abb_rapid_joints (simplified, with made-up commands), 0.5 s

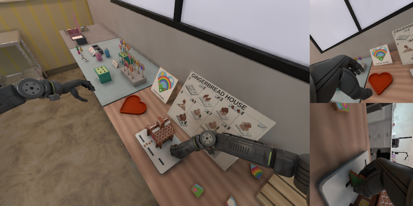R joints 51 43 -90 93 104 -37 -128, 434 -74 44, 49 38 -78, -74 66 -14, 15, tips 12 24 105, 18 53 106, 3 51 105, -11 48 102, -23 47 92. L joints 81 83 -92 102 114 -24 -12, 541 342 300, 22 -38 -90, -91 25 -32, 45, tips 12 -10 104, 18 -68 106, 4 -68 105, -10 -69 102, -23 -70 92. Torso joints 892. Base. Camera 134 8 702, 69 6 -72, 9 -100 0
T_ROB_R: MoveAbsJ [50.6,43.4,-89.6,92.7,104.1,-37.1,-128.0], v10, fine, tool0;
T_ROB_R: g_MoveTo 15.3;
T_ROB_R: Set_thumb [12.3,24.1,104.9];
T_ROB_R: Set_index [17.6,52.8,106.0];
T_ROB_R: Set_middle [2.9,51.2,104.7];
T_ROB_R: Set_ring [-11.4,48.2,102.4];
T_ROB_R: Set_little [-22.8,47.1,91.8];
T_ROB_L: MoveAbsJ [80.8,82.7,-91.7,101.8,113.7,-24.2,-12.1], v10, fine, tool0;
T_ROB_L: g_MoveTo 45.0;
T_ROB_L: Set_thumb [12.4,-10.3,104.5];
T_ROB_L: Set_index [17.9,-67.9,105.7];
T_ROB_L: Set_middle [3.5,-67.8,105.5];
T_ROB_L: Set_ring [-10.5,-68.5,102.0];
T_ROB_L: Set_little [-22.8,-70.3,91.6];
Set_torso [891.6];
Set_base [0.0,0.0,0.0];

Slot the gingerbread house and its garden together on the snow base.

T_ROB_R: MoveAbsJ [52.8,45.3,-89.5,96.7,102.7,-38.1,-124.2], v40, fine, tool0;
T_ROB_R: g_MoveTo 29.7;
T_ROB_R: Set_thumb [12.3,18.4,104.3];
T_ROB_R: Set_index [17.6,60.8,105.0];
T_ROB_R: Set_middle [2.9,59.6,104.8];
T_ROB_R: Set_ring [-10.5,60.3,102.5];
T_ROB_R: Set_little [-22.7,61.7,91.7];
T_ROB_L: Set_thumb [12.5,-10.4,104.5];
T_ROB_L: Set_index [17.9,-67.3,105.4];
T_ROB_L: Set_middle [3.6,-67.5,105.4];
T_ROB_L: Set_ring [-10.6,-68.1,102.0];
T_ROB_L: Set_little [-22.6,-70.0,91.4];
